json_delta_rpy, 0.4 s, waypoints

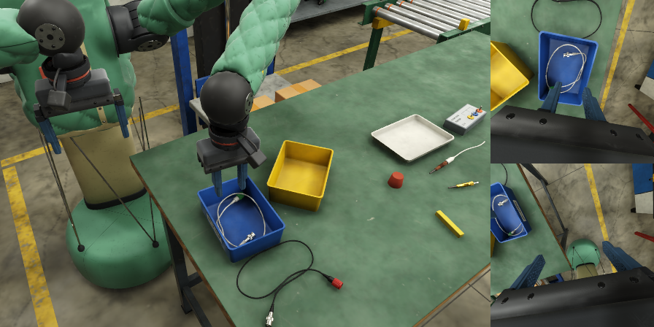R 640 31 260, 0 0 -100, 0 -100 0, 110. L 750 260 142, 0 0 -100, 0 -100 0, 40. Camera 1246 75 680, -68 30 -67, 40 92 0

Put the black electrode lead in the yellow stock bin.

{"right": {"position": {"x": 0.3, "y": 0.2, "z": -0.2}}, "left": {"position": {"x": 56.7, "y": 22.6, "z": -9.5}, "rotation": {"roll": 0.1, "pitch": 0.3, "yaw": -27.0}}}
